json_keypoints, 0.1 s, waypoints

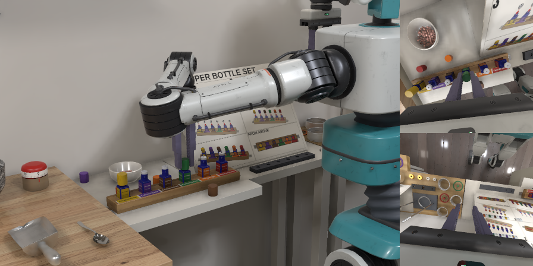R 450 -190 261, 0 0 -100, 0 100 0, 38. L 391 341 66, 0 0 -100, -13 -99 0, 23. Base. Camera -768 1040 554, 80 -52 -29, -55 -84 -2
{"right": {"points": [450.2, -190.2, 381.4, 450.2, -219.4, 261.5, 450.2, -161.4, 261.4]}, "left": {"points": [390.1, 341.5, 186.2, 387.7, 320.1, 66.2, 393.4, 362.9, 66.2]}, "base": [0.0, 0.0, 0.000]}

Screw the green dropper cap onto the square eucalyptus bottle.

{"right": {"points": [449.2, -189.2, 381.3, 449.4, -218.2, 261.3, 449.4, -160.2, 261.3]}, "left": {"points": [390.0, 341.4, 185.2, 385.9, 312.7, 65.2, 394.4, 370.4, 65.3]}, "base": [0.4, 0.0, 0.001]}
